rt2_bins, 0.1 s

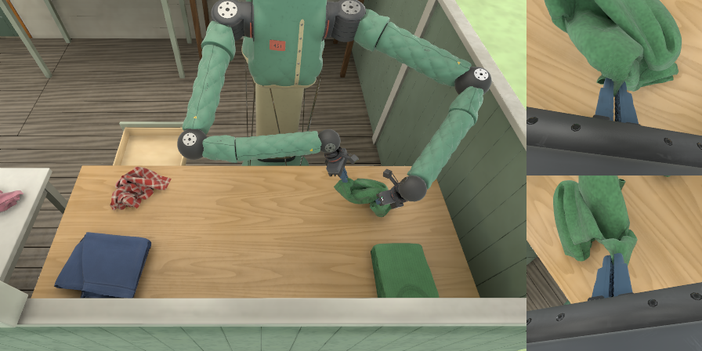R 626 228 1006, 21 44 -87, 90 -43 -1, 3. L 715 361 975, -32 -18 -93, -29 95 -9, 5. Base. Camera 1387 -121 2116, -57 1 -82, 2 100 1

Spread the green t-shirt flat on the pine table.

0 130 115 138 127 128 132 255 129 124 139 129 128 138 255 128 128 128
